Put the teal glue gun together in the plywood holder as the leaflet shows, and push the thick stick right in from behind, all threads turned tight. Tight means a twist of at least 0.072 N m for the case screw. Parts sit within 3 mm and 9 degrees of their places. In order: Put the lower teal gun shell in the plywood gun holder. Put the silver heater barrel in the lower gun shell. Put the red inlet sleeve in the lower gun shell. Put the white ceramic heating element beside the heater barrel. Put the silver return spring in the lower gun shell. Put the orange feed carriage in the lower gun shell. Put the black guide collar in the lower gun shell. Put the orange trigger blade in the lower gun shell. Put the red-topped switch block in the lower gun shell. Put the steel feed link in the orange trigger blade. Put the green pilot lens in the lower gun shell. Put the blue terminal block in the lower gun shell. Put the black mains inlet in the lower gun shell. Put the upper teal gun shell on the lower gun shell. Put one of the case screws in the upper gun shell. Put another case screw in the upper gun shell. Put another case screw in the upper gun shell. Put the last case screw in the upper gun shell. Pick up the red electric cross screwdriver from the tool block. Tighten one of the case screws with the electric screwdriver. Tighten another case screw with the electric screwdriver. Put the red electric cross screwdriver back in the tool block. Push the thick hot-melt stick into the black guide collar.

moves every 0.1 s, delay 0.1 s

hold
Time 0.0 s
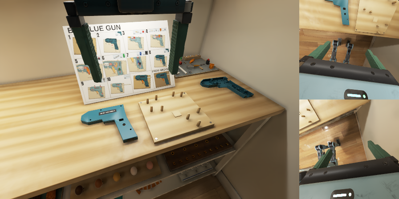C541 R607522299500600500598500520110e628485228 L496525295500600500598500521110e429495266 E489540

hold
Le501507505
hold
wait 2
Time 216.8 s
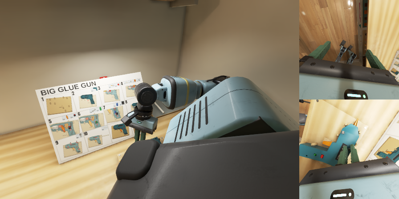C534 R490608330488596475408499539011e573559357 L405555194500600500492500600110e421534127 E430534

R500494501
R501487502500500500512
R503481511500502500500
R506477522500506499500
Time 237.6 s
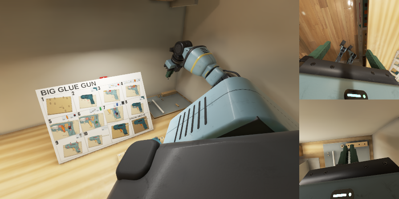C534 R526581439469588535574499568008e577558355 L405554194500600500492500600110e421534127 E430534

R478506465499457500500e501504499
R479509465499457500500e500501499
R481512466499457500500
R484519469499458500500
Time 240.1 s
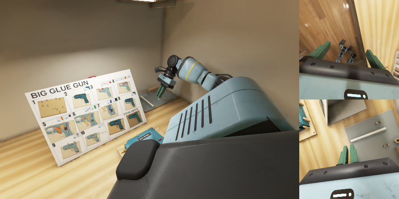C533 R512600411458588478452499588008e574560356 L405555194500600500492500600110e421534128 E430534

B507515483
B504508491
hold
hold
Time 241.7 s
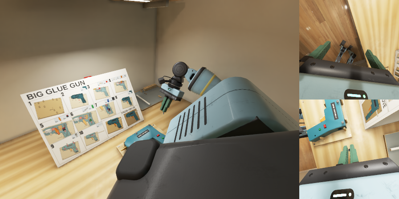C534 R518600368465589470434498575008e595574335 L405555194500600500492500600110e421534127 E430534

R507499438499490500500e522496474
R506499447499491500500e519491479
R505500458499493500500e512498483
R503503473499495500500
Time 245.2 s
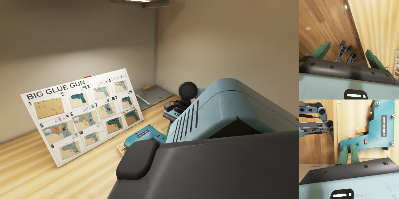C534 R521608337471588463422500562011e604575322 L405554194500600500492500600110e421534127 E430534

R500489502500501500540
R497490509500507500540
R493495520500513499540
R489498533501521499530
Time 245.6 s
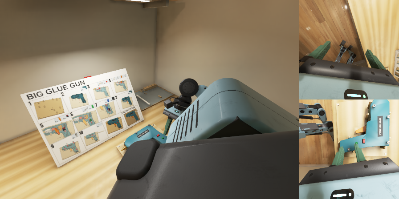C534 R520605340469588466426500568047e604574324 L405554194500600500492500600110e421534127 E430534

R485498545502529498500
R484498551502533498500
R484498553502535498500
R484498554501536498500
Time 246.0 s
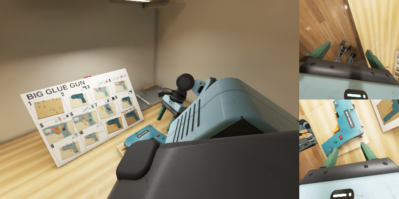C534 R514604360460590483462500593069e599573331 L405554194500600500492500600110e421534127 E430534

R484497554501535498500
R485497554501535497500
R486498553500535497500
R486498553500535498500e479482526
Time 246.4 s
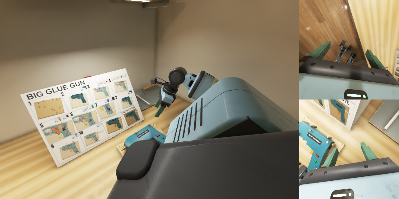C534 R507602384461592506515500599069e591569342 L405554194500600500492500600110e421534127 E430534

R486498553500535498500
R487497551500534498500
R488497547500532498500
R490498540499528498500
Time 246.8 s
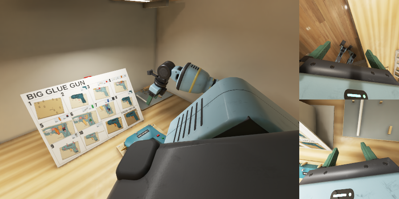C534 R500601406471593523563500578069e579561353 L405554194500600500492500600110e421534127 E430534

R492499533499523499500
R495502522500515499500
R497506512501508499500
R499506505501504500500
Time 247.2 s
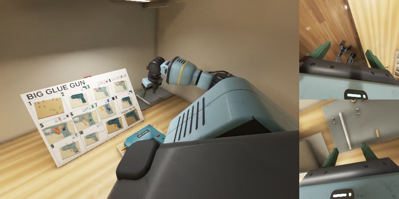C534 R497601419481594528583500556069e571555358 L405555194500600500492500600110e421534127 E430534

R500503501500501500500
hold
hold
R500498500 L500498500
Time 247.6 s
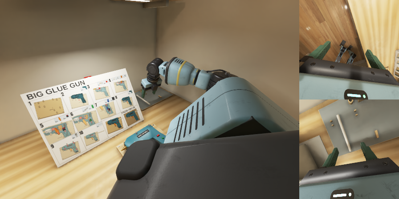C534 R497603419482594529584500554069e570555358 L405555194500600500492500600110e421534127 E430534

R500492500e499503499 L500491500e501492500
R499483500500500501500e498502499 L501482500500500501500e502482499
R498477500e496500499 L501477500e503478500
R500478500e495500499 L500478500e502480501
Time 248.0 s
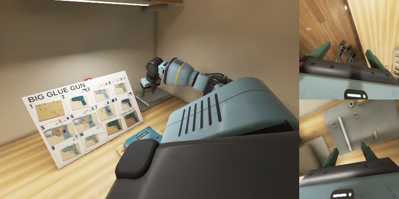C534 R495601420481594529584500554069e568561359 L404553195499600500491500600110e420533128 E430534

R500481500e495499499 L499481500e502483501
R500489500e495501498 L499489500500500499500e502487500
R501497499500500499500e495504497 Le502493499
R500501499e497504498 L500501500
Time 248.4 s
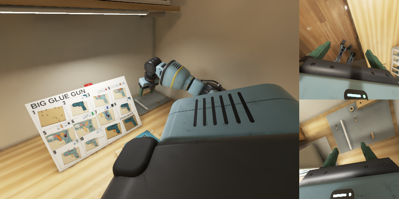C534 R493603421481594529584500554069e563570359 L401555196500600500492500600110e419535129 E430534

R500502500
hold
hold
B500499501
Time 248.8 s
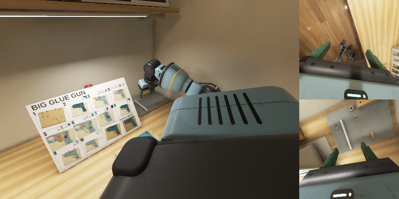C534 R493604421481594529584500554069e563570358 L401556195500600500491500600110e419536129 E430534

B499494504
B497487510
B496479516
B495473520
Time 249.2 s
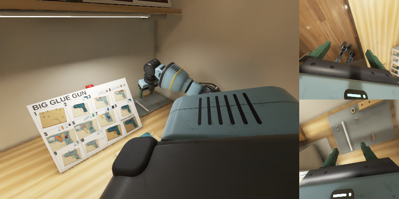C533 R493604421481594529584500554069e563570359 L401556196500600501491499600110e419536130 E430533

B495470522
B495470523
L499500500 B495472522
B496476518
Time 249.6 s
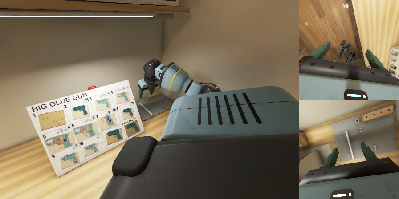C534 R493604421481594529584500554069e563570358 L401556196500600500491500600110e418536129 E430534

B497483513
B498491507
hold
hold
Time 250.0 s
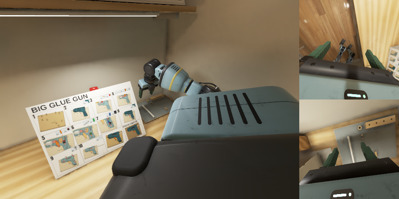C534 R493604421481594529584500554069e563570358 L401555196500600500491500600110e418536129 E430534

hold
hold
hold
hold
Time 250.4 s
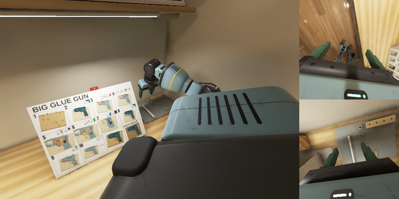C534 R493604421481594529584500554069e563570358 L401556196500600500491500600110e418536129 E430534

hold
hold
Re496509499
Re492517497
Re490520496
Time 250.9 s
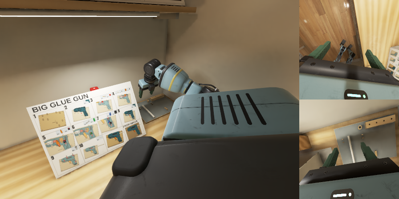C534 R493604421481594529584500554069e561574358 L401556196500600500491500600110e418536129 E430534

Re487521496
Re486522496
Re485520496
Re483520495
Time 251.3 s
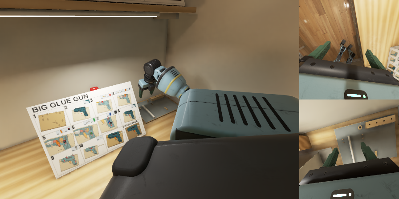C534 R493604421481594529584500555069e555583356 L401555196500600500491500600110e419536129 E430534

Re482519494
Re484514496
hold
R500501500
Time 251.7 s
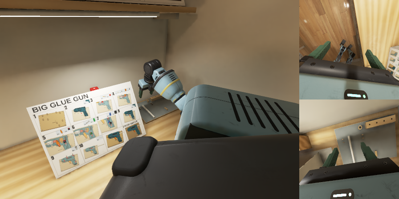C534 R493604421481594529584500555069e549589354 L401556196500600500491500600110e419536129 E430534

hold
hold
R494493503
R487485508
R480477513499500499500
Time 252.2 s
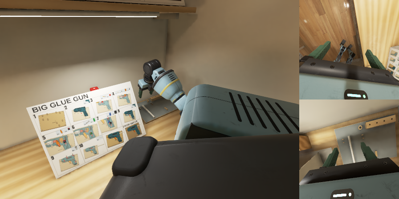C534 R491602422481594529584500554069e547586356 L401556196500600500491500600110e418536129 E430534

R475472515
R475470513499500500500
R476473510499500500500e478470512
R475475505499500499500e475474509
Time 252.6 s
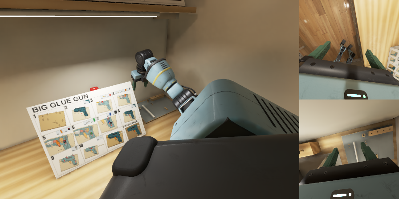C534 R481590427483595527584500554069e537572363 L401556196500600500491500600110e419536129 E430534

R470476496497500498500
R465477487496500498500
R462479477495500497500
R463483471495500497500
